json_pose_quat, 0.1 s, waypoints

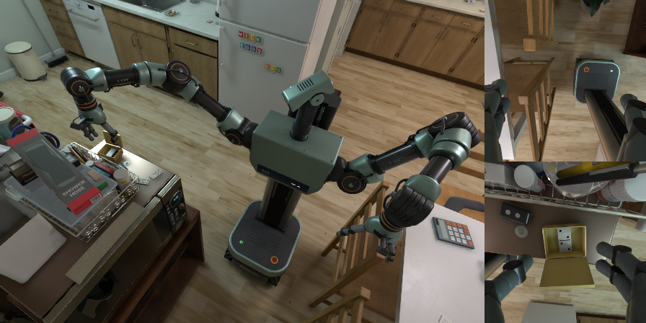R 406 -635 92, 0 0 -100, 19 -98 0, 74, tips 0 -47 146, 12 44 147, -12 44 147. L 314 326 62, 0 0 -100, 0 -100 0, 126, tips 0 75 145, 12 -74 147, -12 -74 147. Camera 781 83 775, -60 -25 -76, -46 88 8
{"right": {"position": [0.406, -0.635, 0.092], "rotation": [0.000, 0.996, 0.093, 0.001], "gripper": 0.074, "thumb": [0.000, -0.047, 0.146], "index": [0.012, 0.044, 0.147], "middle": [-0.012, 0.044, 0.147]}, "left": {"position": [0.314, 0.326, 0.062], "rotation": [0.000, 1.000, 0.000, -0.001], "gripper": 0.126, "thumb": [0.000, 0.075, 0.145], "index": [0.012, -0.074, 0.147], "middle": [-0.012, -0.074, 0.147]}}

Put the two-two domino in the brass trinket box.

{"right": {"position": [0.397, -0.624, 0.141], "rotation": [0.069, 0.992, 0.093, 0.051], "gripper": 0.080, "thumb": [0.000, -0.049, 0.146], "index": [0.012, 0.047, 0.147], "middle": [-0.012, 0.047, 0.147]}, "left": {"rotation": [0.001, 1.000, 0.000, 0.000]}}
